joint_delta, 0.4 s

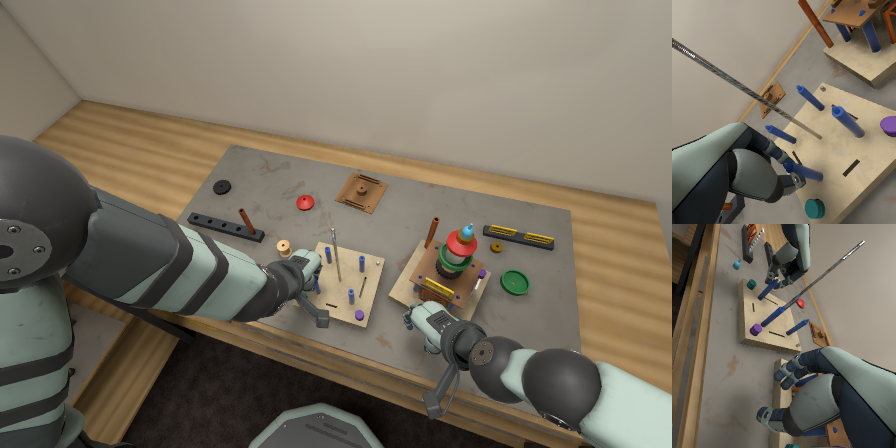R joints 130 55 45 139 35 13 -61, 390 -144 93, 0 0 -100, 71 71 0, 32, tips 13 17 105, 20 62 105, 5 62 105, -8 34 55. L joints 146 -10 30 132 27 19 29, 430 77 89, 0 0 -100, -100 0 0, 3, tips 13 -28 105, 13 -50 106, 5 -38 54, -8 -36 48. Torso joints 680. Base. Camera 219 -87 675, 50 23 -83, 32 -94 -7

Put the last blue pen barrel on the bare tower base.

R500500500500500500500501t500500500i500499500m500500500r500500500 L499500500500500501500510t500507500i499492500m500500502r500501503
